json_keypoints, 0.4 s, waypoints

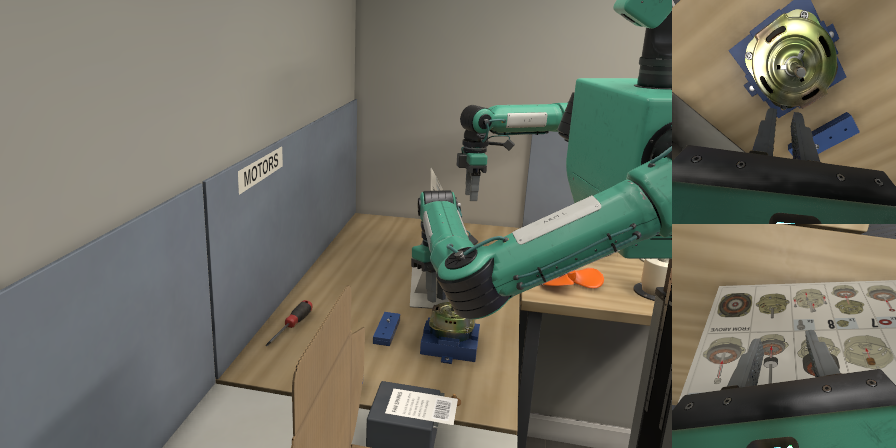R 267 -510 1072, 0 1 -100, 0 100 1, 50. L 417 -128 941, -4 8 -100, 86 51 1, 18. Base. Camera 660 1187 1563, -1 -95 -32, -100 1 0
{"right": {"points": [266.7, -511.3, 1191.7, 266.8, -545.4, 1071.4, 266.7, -475.5, 1071.9]}, "left": {"points": [421.6, -137.3, 1060.6, 433.7, -118.0, 941.2, 401.0, -137.4, 940.8]}, "base": [0.0, 0.0, 0.000]}

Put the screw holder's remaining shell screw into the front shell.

{"right": {"points": [266.6, -511.1, 1191.6, 266.8, -545.4, 1071.4, 266.6, -475.5, 1071.8]}, "left": {"points": [478.4, -143.4, 1056.7, 476.7, -121.6, 937.2, 466.6, -158.2, 936.7]}, "base": [0.1, -0.1, 0.000]}
